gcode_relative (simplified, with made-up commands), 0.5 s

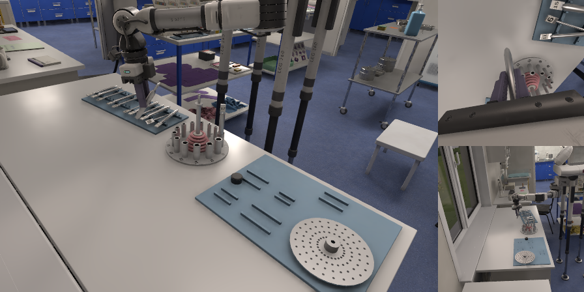R 687 48 158, -6 13 -99, -88 -47 0, 15. Base. Camera 1138 751 529, -64 -56 -53, -69 72 7

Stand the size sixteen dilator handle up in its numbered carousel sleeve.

G91 G1 X-67.4 Y101.2 Z13.2 A15.8 B9.2 C35.9 S0.0
